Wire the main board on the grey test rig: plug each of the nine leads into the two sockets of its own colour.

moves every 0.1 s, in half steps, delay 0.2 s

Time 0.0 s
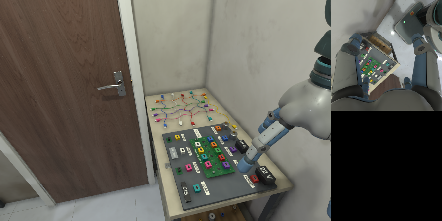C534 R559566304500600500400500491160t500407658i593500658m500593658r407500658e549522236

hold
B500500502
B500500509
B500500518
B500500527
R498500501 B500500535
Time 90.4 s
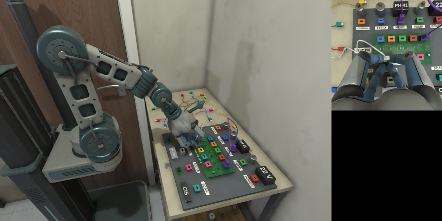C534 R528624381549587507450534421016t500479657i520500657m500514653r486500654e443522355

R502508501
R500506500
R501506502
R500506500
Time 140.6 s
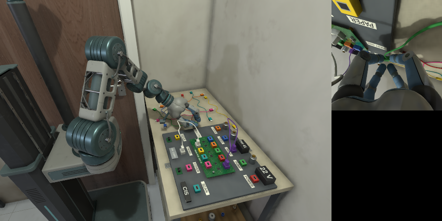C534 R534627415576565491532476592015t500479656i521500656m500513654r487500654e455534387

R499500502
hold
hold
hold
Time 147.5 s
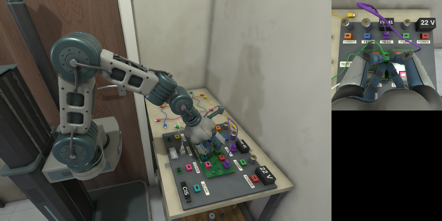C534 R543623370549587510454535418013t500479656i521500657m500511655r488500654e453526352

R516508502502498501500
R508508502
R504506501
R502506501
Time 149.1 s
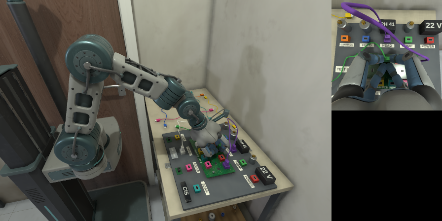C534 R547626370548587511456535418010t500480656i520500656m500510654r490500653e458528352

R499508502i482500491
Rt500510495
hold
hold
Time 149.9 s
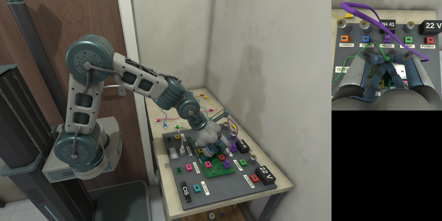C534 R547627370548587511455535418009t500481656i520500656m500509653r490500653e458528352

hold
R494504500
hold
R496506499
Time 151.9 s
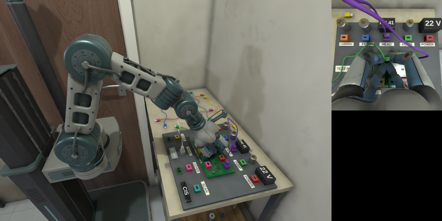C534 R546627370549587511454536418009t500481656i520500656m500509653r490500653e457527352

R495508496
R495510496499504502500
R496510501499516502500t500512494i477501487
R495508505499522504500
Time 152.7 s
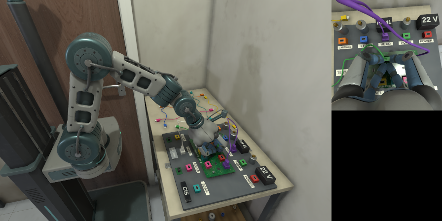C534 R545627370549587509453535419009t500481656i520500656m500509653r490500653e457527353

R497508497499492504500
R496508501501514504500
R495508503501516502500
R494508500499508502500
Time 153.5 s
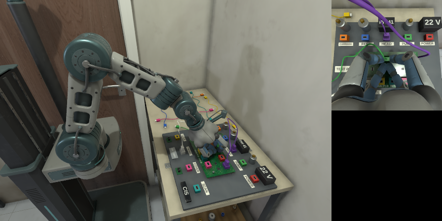C534 R546627370549586510454536419009t500481656i520500656m500509653r490500653e457527353

R498510499t500517491i470501480m500479485r521500485
R498514499i470501480
R496516499i470501481
R496516499
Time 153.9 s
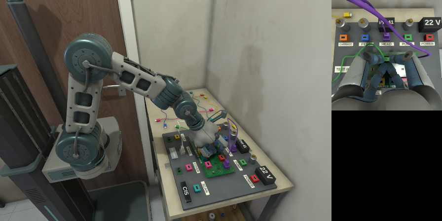C534 R546627370550586510454536419008t500481655i519500656m500508653r491500653e457527353

R496518499
R496516499
hold
hold
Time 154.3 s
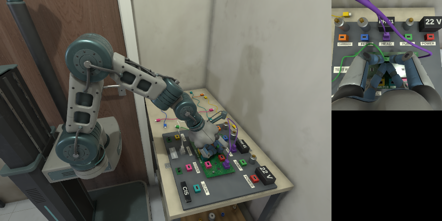C534 R546628370550586510454536419008t500481655i519500656m500508653r491500653e458527353

R498508501501506504500i471501481m500480486r520500486
R498502501501514504500t500516492i472501482m500481487r519500487
R498500501499512504500t500515493i473501484m500482488r518500488
R498498501
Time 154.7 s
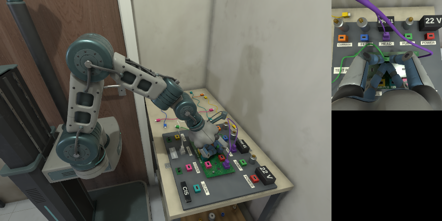C534 R546628370549587507449535422008t500481655i519500656m500508653r491500653e458527354

R498496499499492502500t500514493i474501484m500483489r517500489
R499494496500480500500
R499494496500480500500
R499494498500488500500t500513493i474501484m500484489
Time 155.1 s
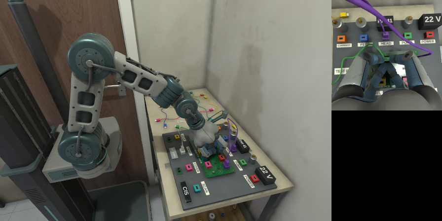C534 R546628370548587511455534418009t500481656i520500656m500509653r491500653e458527353

R498496499500502500500i474501484
R498496501501510498500i474501484
R498494501501510498500i474501484
Rt500513494i474501485
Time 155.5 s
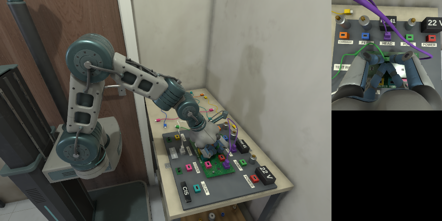C534 R546628370548587510454535418009t500481656i520500656m500509653r491500653e458527353

Ri474501485r516500490
Ri474501485
Ri474501484
R498500499i474501484
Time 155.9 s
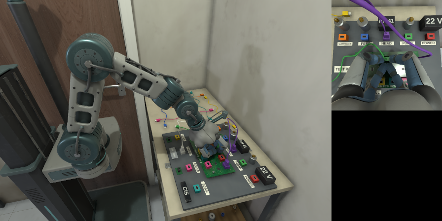C534 R546628370548587509453535419009t500481656i520500656m500509653r491500653e458527353

R498506499500498500500i474501484
R498512501500496500500i474501484
R498516499i474501484
R498516501499498502500i475501484
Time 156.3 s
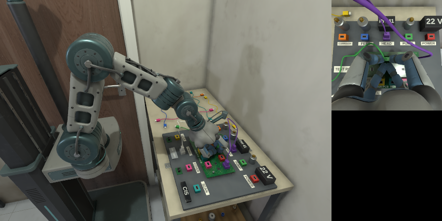C534 R546628370549587510455535418009t500481656i519500656m500509653r491500653e458527353

Ri475501485
R498512501i475501485
R498506501i475501485
R498502501499500512500i475501485
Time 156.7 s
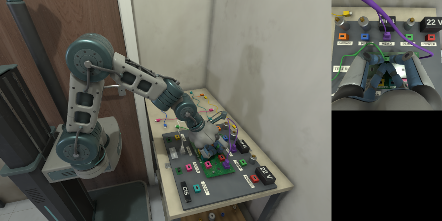C534 R546628370549586510455535418009t500481656i519500656m500509653r491500653e458527353

R499500502496500524500i475501485
R499500502495500526500t500507497i487501494m500492495r509500495
Rt500499500i501500500m500501500r501500500
R498502501t500498500i502500500m500502500r498500500
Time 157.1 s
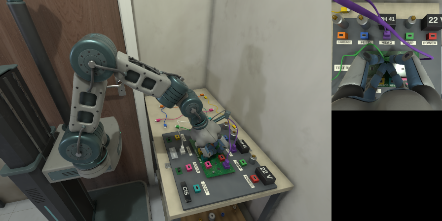C534 R546628370539592508451528417009t500481656i520500656m500509653r490500653e461528354

Rt500497500i503500500m500503500r497500500
hold
hold
R502500501
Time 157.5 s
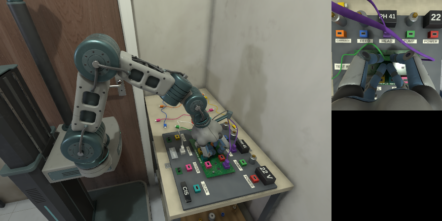C534 R545628370537593508451527417017t500477656i524500656m500513654r487500654e462528354

hold
R496490499t500499500i500500499r499500500
R490474499
R480458497t500496501i504500500m500509502r491500502
R474452497499498502500t500497501i505500501m500512503r489500503
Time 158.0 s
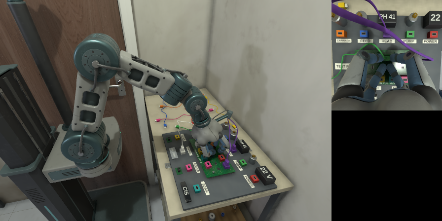C534 R545626370537593508451527417017t500476656i524500656m500513654r486500654e460527354

R473456499493478502500i503500502m500512503r489500503
R479466507481446503500i501500501m500508502r493500502
R486474515472422505500t500499500r496500501
R491478518472412505500
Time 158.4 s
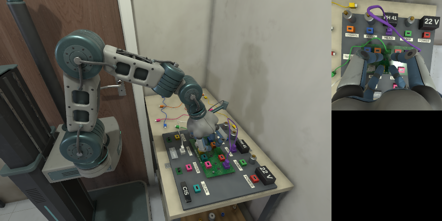C534 R539616371534594509473518405033t500473657i528500657m500525657r475500657e453525352

R494478521474410505500r498500500
R494480521474408503500
R496480524476406504500m500501500e512506503
R496480524479406502500e514508502
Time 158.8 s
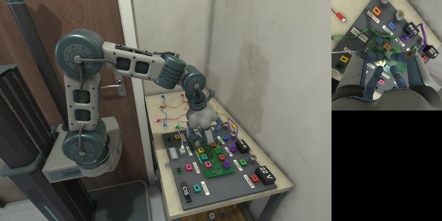C534 R537612375526596510538499407035t500473657i528500657m500526657r473500657e454525354

R495484526481408503500
R496492530483406502500
R497496532483406502500
R497498532485406502500
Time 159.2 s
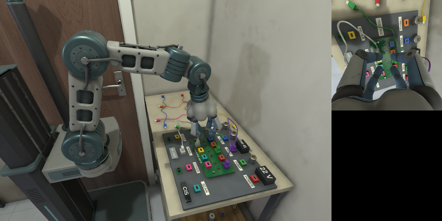C534 R536609381517598511588490453035t500473657i528500657m500527657r472500657e457526355

R494498536489404503500
R494500538491404502500
R492500537492404500500
R489500539494404500500
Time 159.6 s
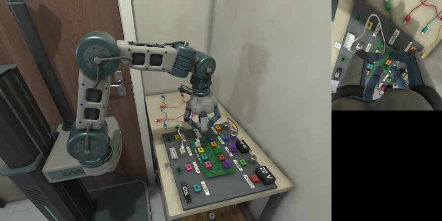C534 R534608388508599512597489521036t500473657i528500657m500527657r472500657e462527358

R489500540498404501500
R487500540500406500500e524512511
R484500541501406498500e518516509
R481500540502404499500
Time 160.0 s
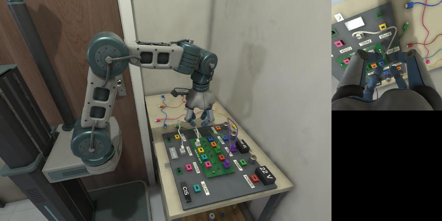C534 R532608396501599512567490573036t500473657i528500657m500527657r472500657e466528361

R479500540504404499500
R479500540508404500500
R477500537509406498500
R476502535511406499500
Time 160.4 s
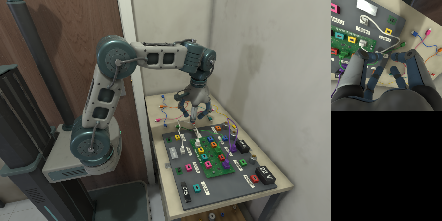C534 R527608404493599513504487599036t500473657i528500657m500527657r472500657e470531363

R474512534513406499500
R475524530515406498500
R474534528517406498500
R472538527519406497500e520530510
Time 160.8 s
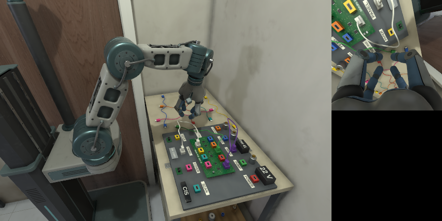C534 R521611411484598514440480577036t500473657i528500657m500527657r472500657e474533366

R474540526521406498500e517536507
R473540522523408498500
R475540522526408497500
R476540520528410497500
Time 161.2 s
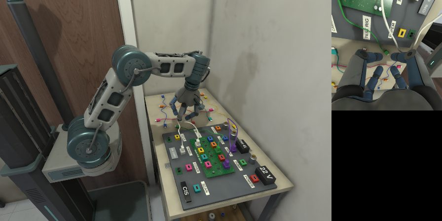C534 R515620417475596515404473510036t500473657i528500657m500527657r472500657e478540368

R482530514523430498500
R492516506513464499500
hold
hold
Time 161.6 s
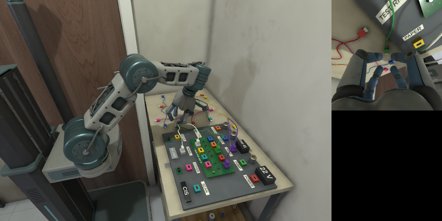C534 R511625419469594515409476467036t500473657i528500657m500527657r472500657e481546370

hold
R500500500
hold
hold
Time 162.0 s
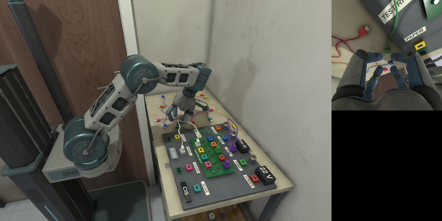C534 R511625419469594516409476467036t500473657i528500657m500527657r472500657e481546370

R498514501500506500500
R496528501500510500500
R494532498500510500500
R498526499501508498500
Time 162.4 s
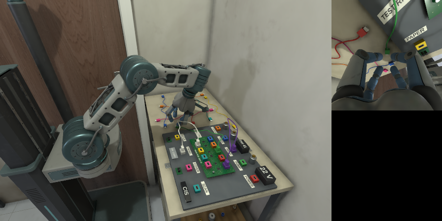C534 R511628420470594517408475471036t500473657i528500657m500527657r472500657e480547369

R500522500
R500518500t500504500i495500500m500496500r504500500
R499514502
R499510502t500504500
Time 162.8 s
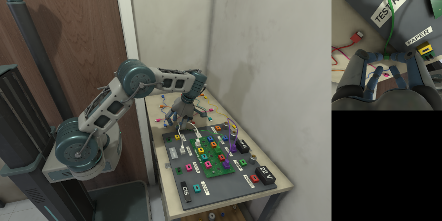C534 R511633419471594518407476474032t500474657i526500657m500526657r474500657e479549369

R500506500t500504500i496500500m500496500r504500500
R500506500t500501500i499500500m500499500r501500500
Ri497500499m500497499r503500499
R498508499
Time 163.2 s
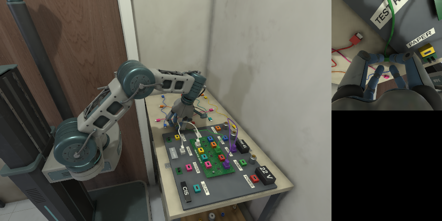C534 R511634420471594518406477474025t500478657i522500657m500522657r477500657e478550369

Rt500502500i496500499m500497499r504500499
Rt500502500
R498506499
R498504499
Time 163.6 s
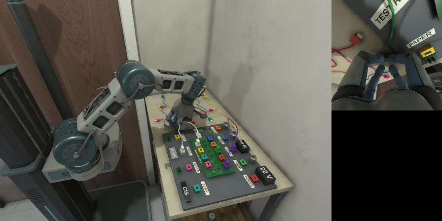C534 R511634420472594518406477474022t500478657i521500657m500520656r480500656e478550369

hold
R498502499
R498500499
R498498499
R498494499
R500490500t500502499
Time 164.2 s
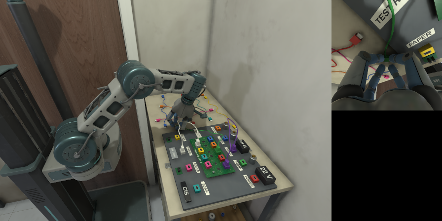C534 R511634419471594518406476474022t500478657i521500657m500519656r481500656e478550369

R500486500
R500484500
R500482500
R500482500
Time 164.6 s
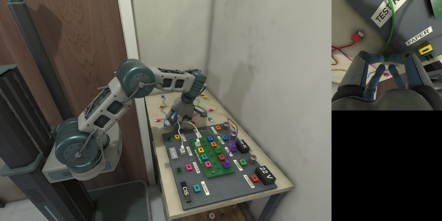C534 R511631419471594518406476474022t500478657i521500657m500519656r481500656e478548369

R500488500
hold
hold
hold
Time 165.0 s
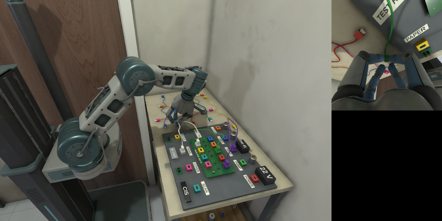C534 R511629419471594518406476474022t500478657i521500657m500519656r481500656e478547369

R501496502488524507500
R503494503478550513500
R507494506473562513500
R505494504474562511500
R506492502473560509500
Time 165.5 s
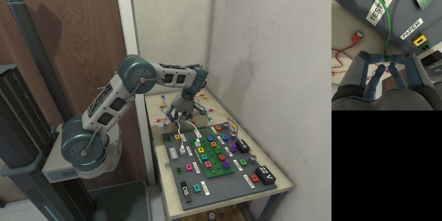C534 R511628420470594515405470498022t500478657i521500657m500519656r481500656e481544371

R508494502473562509500
R508494500472562511500
R508494500471562508500
R507496498471562508500
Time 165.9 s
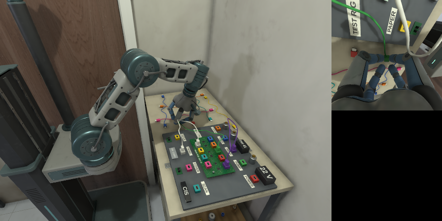C534 R512626420469594510417468546022t500478657i521500657m500519656r481500656e483541374

R505494497471562507500
R507496496471562507500
R507496496472560505500
R508496494470560504500
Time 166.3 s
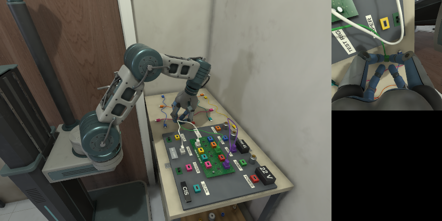C534 R514625419467594505449478583022t500478657i521500657m500519656r481500656e485538377

R507494491470562504500
R506494493470562502500
R505494491470560502500
R505494491469560500500
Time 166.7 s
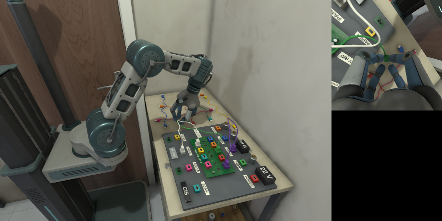C534 R515624418466594500491497600022t500478657i521500657m500519656r481500656e486536380

R503494490469562500500
R501492490469562500500
R501492488469560498500e500496506
R503492490469560498500
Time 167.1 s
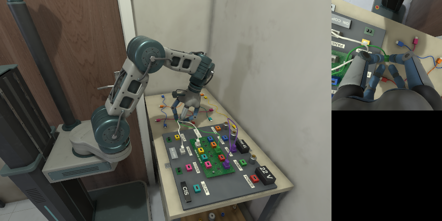C534 R516623415464593494541521589022t500478657i521500657m500519656r481500656e486534383

R501492488468560495500
R499494489468560495500
R497496489468560495500
R497500489468560495500
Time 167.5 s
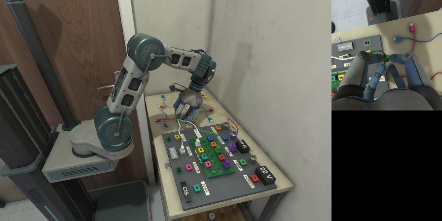C534 R517621413464593489571535561022t500478657i521500657m500519656r481500656e485533384

R496504491469560493500
R496504493467560491500
R494504492467558491500
R494504492467558491500
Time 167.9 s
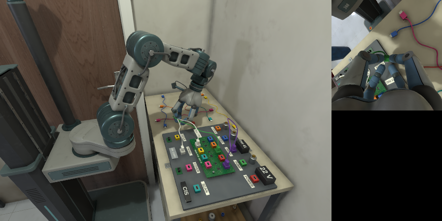C534 R516622411462591484591540510022t500478657i521500657m500519656r481500656e485532387

R494504492467558491500
R493504494466558488500
R493504496466558488500
R492504498466558487500
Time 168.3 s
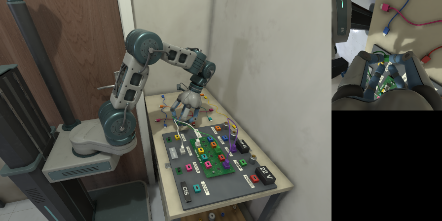C534 R515622409461590480589532467022t500478657i521500657m500519656r482500656e484531391

R490504497466558487500
R490504497466558487500e498502514
R492504500465556484500e500502515
R492504500465556484500e501500519
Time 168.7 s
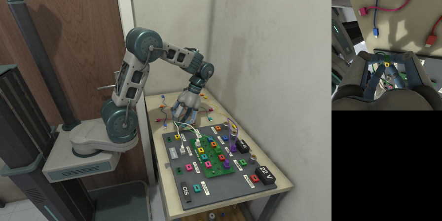C534 R513623408460588475568511428022t500478657i521500657m500519656r482500656e484531394

R491504502465556484500
R491506504466556482500
R492506506466556482500
R490506506464556482500
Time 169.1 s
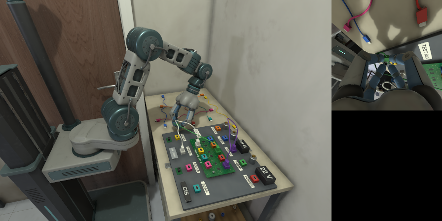C534 R512624408459586470533484407022t500478657i521500657m500519656r485500654e484531398

R492506508464556482500
R490508508464554480500
R489508509464554480500t500502499i495500498m500499499
R489508511463556477500
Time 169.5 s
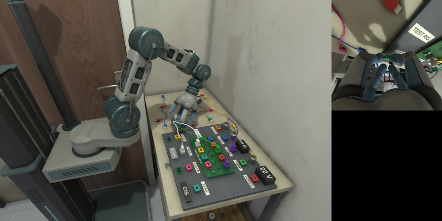C534 R511626408458584465485456411021t500479657i521500657m500519656r488500653e485531404

R489508511464552480500
R487514511477532487500
R487518511
R487516511
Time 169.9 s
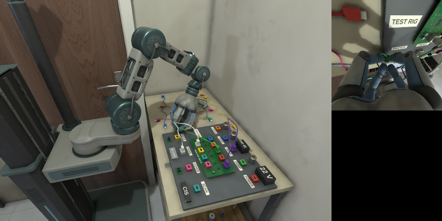C534 R511629408457582462452443433016t500479656i521500657m500515653r489500652e487533410

R487512511
R487508511498502499500
hold
hold
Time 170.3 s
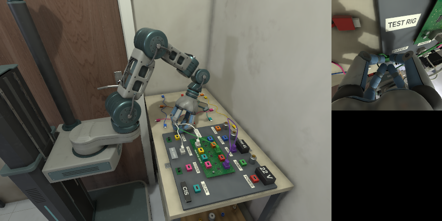C534 R511631409457582461451443434014t500482655i523500658m500515653r488500653e488533411

R487506511497502510500i492500497m500502502r496500502
R487510515495506517500t500499502i491500497m500501502
R492512514496508522500
R493512511496508524500t500499501m500501501
